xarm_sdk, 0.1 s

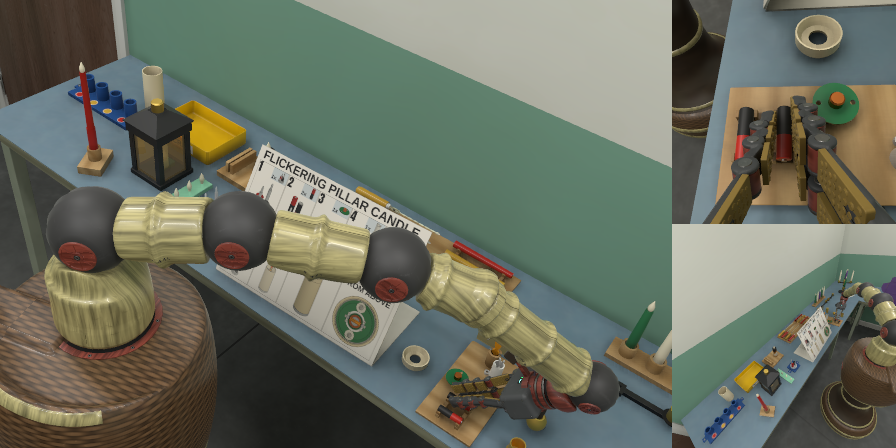R 281 -597 38, 17 68 -71, 97 -25 -1, 13. Base. Camera -626 -565 1183, 73 21 -66, 35 -93 9
arm.set_servo_cartesian([280.9, -596.6, 38.3, -179.2, -44.7, 75.3])
arm.set_gripper_position(84)
base.move(0.0, 0.0, 0.0)

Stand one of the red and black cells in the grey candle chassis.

arm.set_servo_cartesian([281.7, -594.4, 56.7, -179.7, -44.3, 75.9])
arm.set_gripper_position(61)
